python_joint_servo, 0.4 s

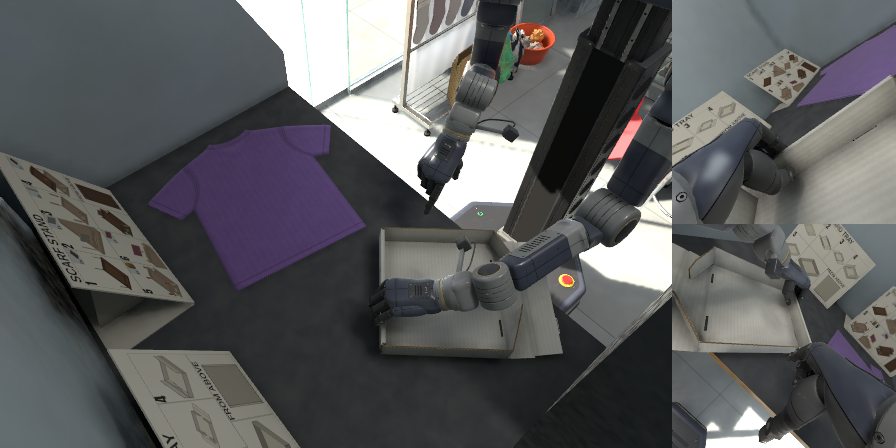R joints -34 -4 3 125 -11 -88 17, 357 -67 838, -5 -1 -100, 98 20 -5, 72, tips 15 -13 123, 16 105 124, 6 43 74, -10 40 66, -21 39 60. L joints 5 29 -13 63 56 -44 -58, 636 39 796, 33 -31 -89, -65 61 -45, 6, tips 15 -32 124, 20 -53 125, 4 -53 126, -13 -55 121, -27 -60 109. Torso joints 559. Base. Camera 970 356 1738, -34 -47 -82, -77 64 -4
right.servo_j([-0.598, -0.067, 0.047, 2.173, -0.193, -1.541, 0.303])
right.gripper.move(0.072)
right.move_thumb(0.015, -0.013, 0.123)
right.move_index(0.016, 0.105, 0.124)
right.move_middle(0.006, 0.043, 0.074)
right.move_ring(-0.010, 0.040, 0.066)
right.move_little(-0.021, 0.039, 0.060)
left.servo_j([0.079, 0.500, -0.233, 1.095, 0.983, -0.767, -1.021])
left.gripper.move(0.006)
left.move_thumb(0.015, -0.032, 0.124)
left.move_index(0.020, -0.053, 0.125)
left.move_middle(0.004, -0.053, 0.126)
left.move_ring(-0.013, -0.055, 0.121)
left.move_little(-0.027, -0.060, 0.109)
torso.move(0.559)
base.move(0.000, 0.000, 0.000)

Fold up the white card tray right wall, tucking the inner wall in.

right.gripper.move(0.071)
right.move_thumb(0.015, -0.012, 0.123)
right.move_little(-0.021, 0.039, 0.059)
left.servo_j([0.047, 0.495, -0.191, 1.098, 0.745, -0.596, -0.751])
left.gripper.move(0.000)
left.move_thumb(0.018, -0.058, 0.114)
left.move_index(0.020, -0.041, 0.119)
left.move_middle(0.005, -0.045, 0.122)
left.move_ring(-0.012, -0.051, 0.120)
left.move_little(-0.027, -0.059, 0.108)
